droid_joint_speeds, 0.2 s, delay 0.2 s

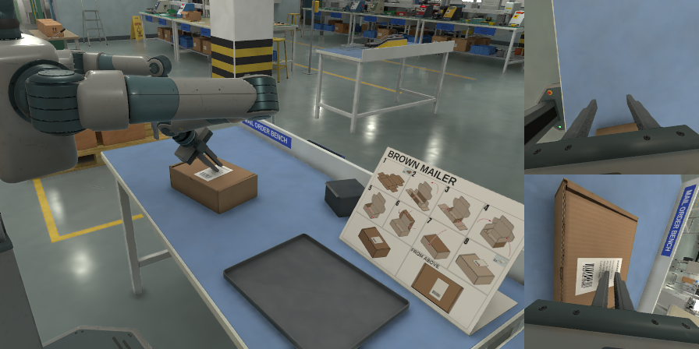R joints 87 17 -115 122 -146 83 23, 589 -20 104, 64 5 -77, 76 6 64, 12. L joints 75 51 -80 109 81 -92 -32, 570 288 142, 0 0 -100, 100 2 0, 70. Torso joints 752. Base. Camera -145 -1063 684, 61 67 -43, 74 -67 1

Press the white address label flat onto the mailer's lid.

[-0.03, 0.00, 0.02, -0.29, 0.01, -0.21, -0.19, 0.90, 0.00, 0.00, 0.00, 0.00, 0.00, 0.00, 0.00, 0.46, 0.000, 0.000, 0.000, 0.00]
